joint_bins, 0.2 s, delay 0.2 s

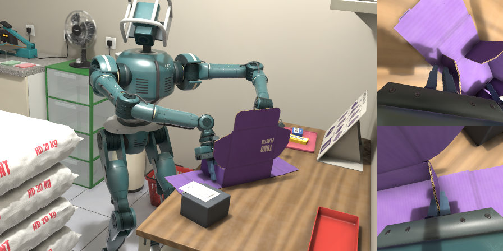R joints 83 3 -95 67 -123 71 -109, 608 30 861, 49 -1 -87, -1 -100 0, 3. L joints 103 63 -117 97 -81 53 -115, 516 310 877, 26 -24 -93, 52 -78 35, 13. Torso joints 351. Base. Camera 1725 -811 1569, -79 50 -34, 51 86 8

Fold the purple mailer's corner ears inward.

128 128 128 128 128 128 128 0 122 107 133 109 142 141 124 31 128 128 128 128
